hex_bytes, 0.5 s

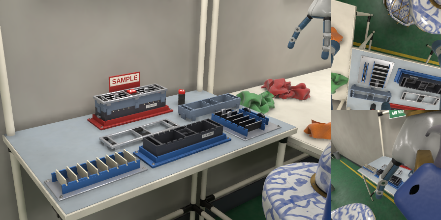R 453 223 1084, 0 100 0, -93 0 -36, 142, tips 0 -82 147, 71 41 147, -71 41 147. Base. Camera 563, 1 37 93, 100 -2 0

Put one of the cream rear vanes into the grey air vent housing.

800800800800800800000800800800800800800800800800C1A9239A7
